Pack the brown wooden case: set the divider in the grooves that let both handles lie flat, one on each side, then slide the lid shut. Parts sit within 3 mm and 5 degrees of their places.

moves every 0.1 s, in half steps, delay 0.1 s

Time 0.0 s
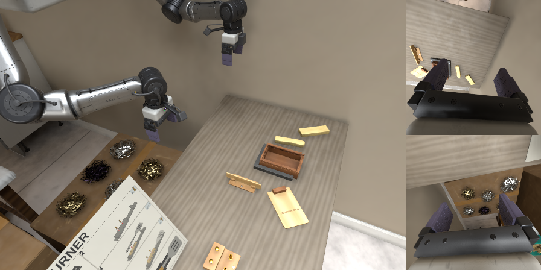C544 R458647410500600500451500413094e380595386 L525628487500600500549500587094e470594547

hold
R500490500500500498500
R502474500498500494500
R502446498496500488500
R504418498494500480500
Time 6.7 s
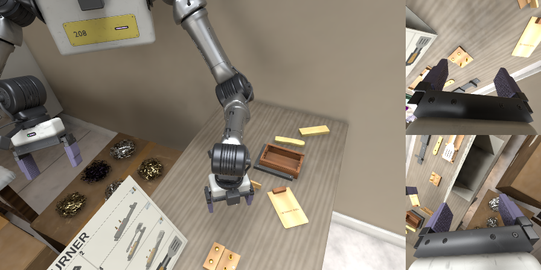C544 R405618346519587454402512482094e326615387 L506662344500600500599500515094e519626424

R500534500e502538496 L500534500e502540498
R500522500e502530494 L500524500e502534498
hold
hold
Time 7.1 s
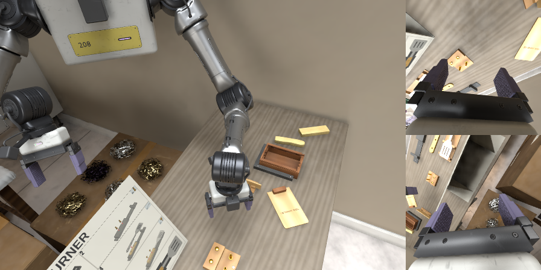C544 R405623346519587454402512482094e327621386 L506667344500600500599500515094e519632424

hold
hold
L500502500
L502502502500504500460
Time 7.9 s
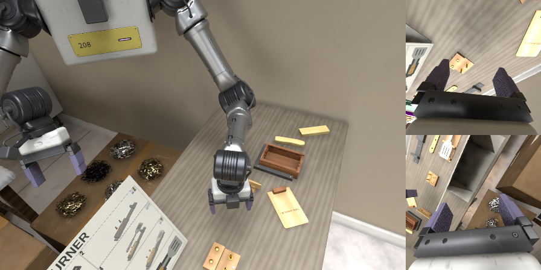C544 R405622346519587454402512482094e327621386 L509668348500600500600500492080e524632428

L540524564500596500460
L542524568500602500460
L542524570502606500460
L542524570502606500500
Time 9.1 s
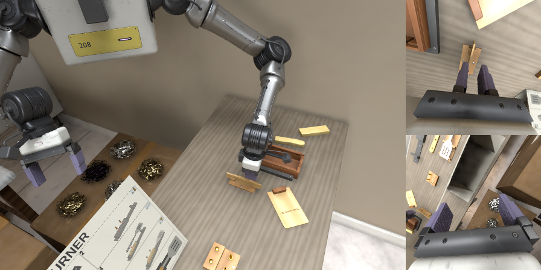C544 R405622346519587454402512482094e327621386 L531685386500600500454500411022e556612458

L500518500
L500506500
hold
hold
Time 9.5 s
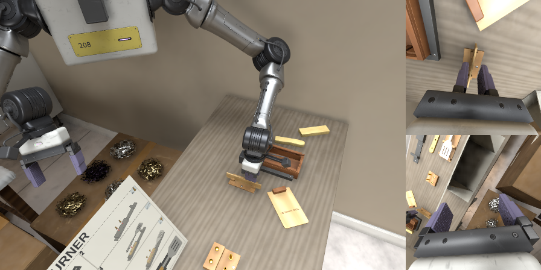C544 R405622346519587454402512482094e327621386 L531689386500600500451500413022e555613459

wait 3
L494508502
L488520506
L480538510
L480548510
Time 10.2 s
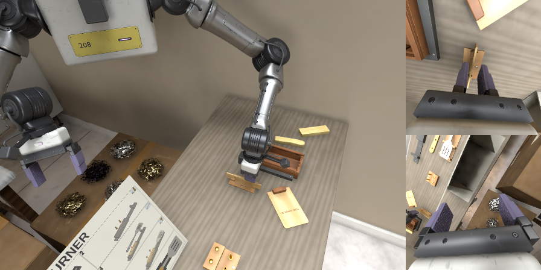C544 R405622346519587454402512482094e327621386 L530690387500600499451500413022e554614459

L486544508
L496530504
L502514500
hold
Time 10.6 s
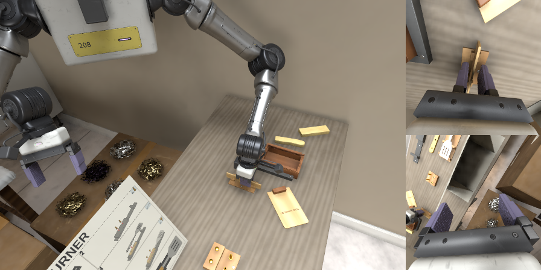C544 R405622346519587454402512482094e327621386 L528699388500600500451500413022e551618458

L500500500
L500500500502500500478
hold
hold
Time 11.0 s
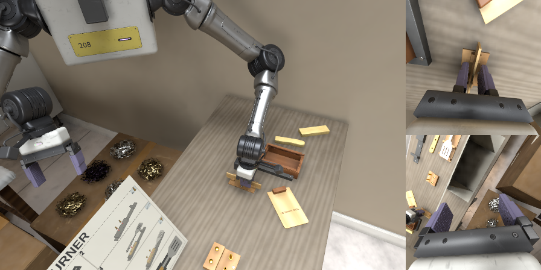C544 R405622346519587454402512482094e327621386 L528699388500600500451500413022e551619458

hold
hold
hold
hold
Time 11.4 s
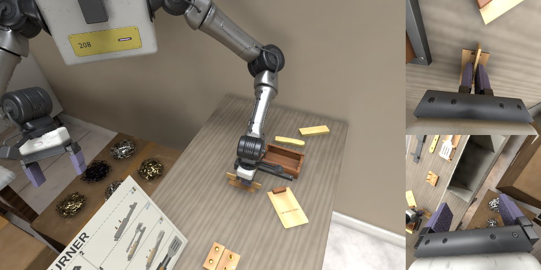C544 R405622346519587454402512482094e327621386 L528699388500600500451500413005e551619458

hold
L500498500
L500484500
L502466500
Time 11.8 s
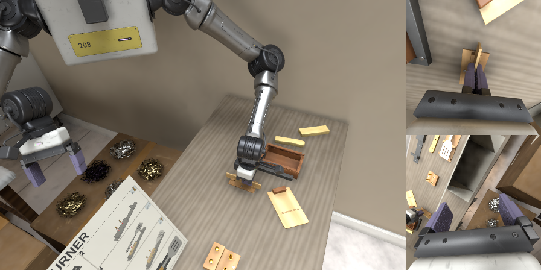C544 R405622346519587454402512482094e327621386 L528699388500600500451500413003e551618458

L510440504
L522424512
L552440526
L578468538
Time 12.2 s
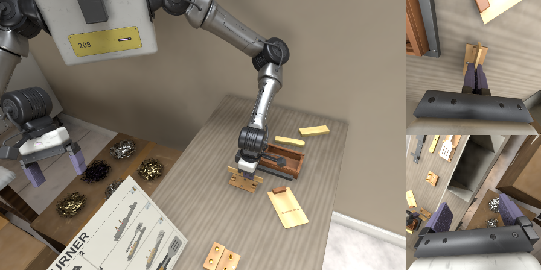C544 R405622346519587454402512482094e327621386 L530688389500600500451500413003e556612460

L592490547
L594498549
L596502549
L594504547
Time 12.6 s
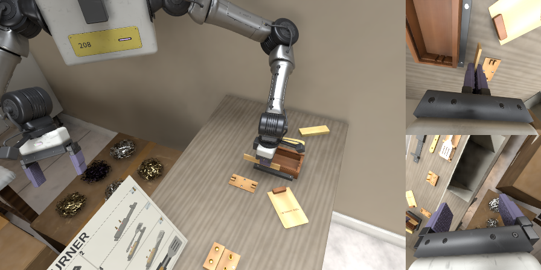C544 R405622346519587454402512482094e327621386 L547684398500600500451500413003e563599468

L590504544
L580506540
L556512528
L528520514
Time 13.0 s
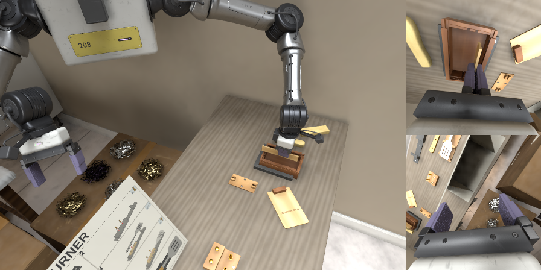C544 R405622346519587454402512482094e327621386 L565685407500600500451500413003e566590473

hold
L500506500
hold
hold
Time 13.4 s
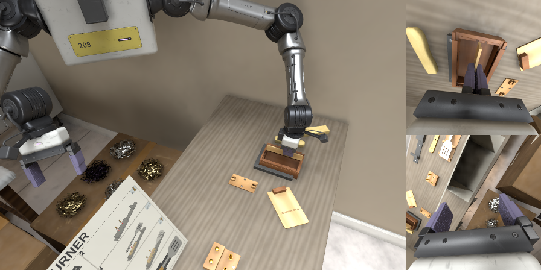C544 R405622346519587454402512482094e327621386 L569688409500600500451500413003e566591473

hold
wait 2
L498508500
L496516502
L494518502
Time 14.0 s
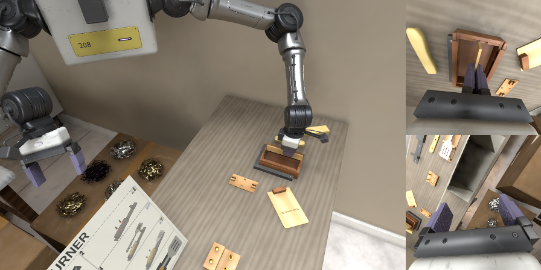C544 R405622346519587454402512482094e327621386 L569688409500600500451500413003e566591473

L494514504
L498514502
L500518502
L500528500
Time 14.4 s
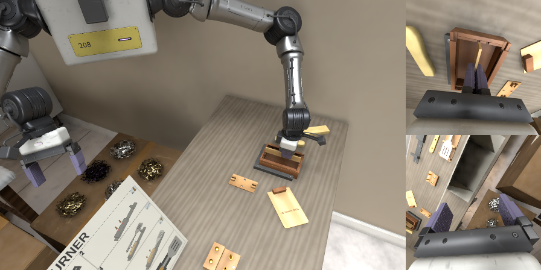C544 R405622346519587454402512482094e327621386 L568692409500600500451500413003e565594473

L500534500
L500532500
L500524498498500500500
hold
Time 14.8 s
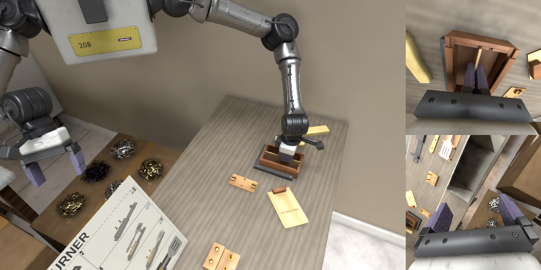C544 R405622346519587454402512482094e327621386 L568698410500600501451500413003e563600471

L500504500
hold
hold
L500502500500500500511
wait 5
